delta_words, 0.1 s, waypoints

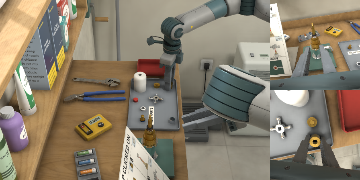R 132 916 1178, 0 100 0, 41 0 91, 29. L 149 765 795, -91 42 4, 4 0 100, 26. Base. Camera 1775, -1 62 78, 100 1 0

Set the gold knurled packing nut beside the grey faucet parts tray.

R down 1 tipaway 0 open 17 L right 0 B500501500
